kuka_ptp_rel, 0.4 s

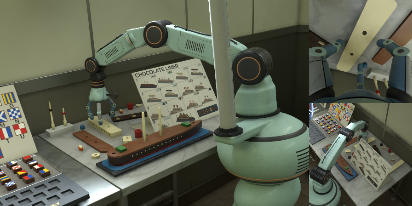R joints -23 62 51 -2 61 -60, 615 261 878, 0 0 -100, 11 99 0, 88, tips 0 -52 147, 45 26 147, -45 26 147. Torso joints 304. Base. Camera -776 1048 1430, 75 -59 -30, -63 -77 -6

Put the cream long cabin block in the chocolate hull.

PTP_REL {A1 -0.03, A2 -0.09, A3 0.47, A4 -0.01, A5 -0.38, A6 0.30}
GRIP(88.4)
